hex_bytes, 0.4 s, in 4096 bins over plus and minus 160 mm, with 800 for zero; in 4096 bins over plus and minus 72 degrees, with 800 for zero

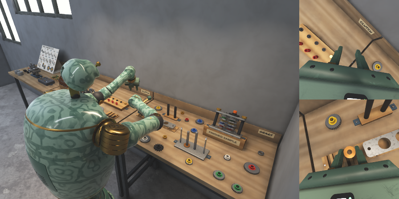R -13 768 1134, 45 79 42, 68 0 -73, 36. L -139 651 1334, 6 87 49, 99 0 -11, 41. Base. Camera 1648, -1 49 87, 100 2 0

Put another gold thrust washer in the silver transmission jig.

8288047CF8088017FFC31800800800800800800A0B800800800
